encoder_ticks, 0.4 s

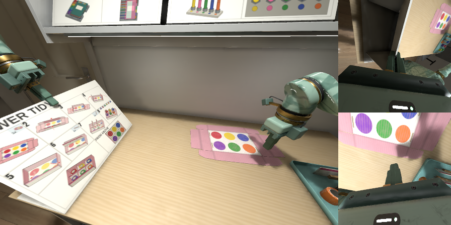R joints 115 49 -91 95 -123 116 -23, 562 -273 916, 1 0 -100, 50 -86 1, 0. L joints 145 74 -109 70 -110 142 -49, 477 484 1051, 1 -50 -87, 0 -87 50, 3. Torso joints 187. Base. Camera 224 18 1238, 82 17 -55, 21 -98 0
3352,2610,1011,3133,649,3368,1789,0,3697,2893,809,2846,791,3668,1486,3,187,0,0,2048

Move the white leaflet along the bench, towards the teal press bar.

3353,2612,1011,3135,649,3368,1787,0,3695,2895,810,2849,793,3665,1489,39,187,0,0,2048
